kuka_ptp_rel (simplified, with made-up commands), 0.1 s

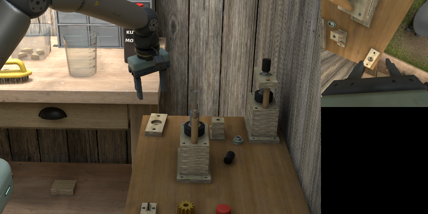R joints -29 34 16 83 -5 55 -74, 499 411 165, 6 17 -98, -87 -47 -13, 65. Torso joints 465. Camera 578 -954 748, -4 91 -42, 100 4 -1

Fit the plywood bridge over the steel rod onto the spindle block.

PTP_REL {A1 -0.82, A2 1.00, A3 -0.54, A4 -0.36, A5 1.13, A6 -1.38, A7 3.64}
GRIP(70.5)
